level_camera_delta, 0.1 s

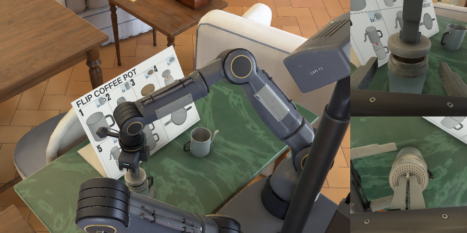R -112 981 740, 0 100 0, 23 0 97, 3. L -115 1030 715, 14 20 97, 99 0 -15, 94. Camera 1121, 0 71 70, 100 -1 0

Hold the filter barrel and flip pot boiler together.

R500500500499454501497 L503505520500500500500
